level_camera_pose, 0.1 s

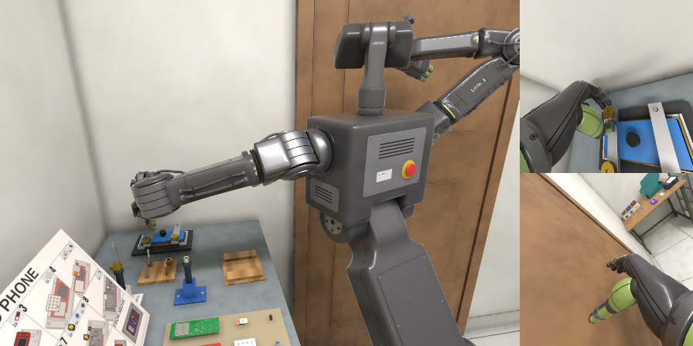R 515 -8 1128, 9 14 99, 97 20 -12, 96, tips 15 -12 123, 21 106 124, 4 106 125, -13 107 122, -28 104 102. L -404 516 995, -1 100 -1, 53 0 -85, 32, tips 15 -24 124, 23 -71 126, 7 -70 125, -10 -41 63, -22 -40 57. Base. Camera 578, -1 32 95, 100 2 0
R629498532509514599597520488096t500500500i500500500m500500500r500500500l500500500 L399629499499600499553500415032t500500500i500500500m500500500r500500500l500500500 B500500500

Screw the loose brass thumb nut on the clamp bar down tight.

L399629499500600499577500436028t500496500i500503500r500501502l501501502
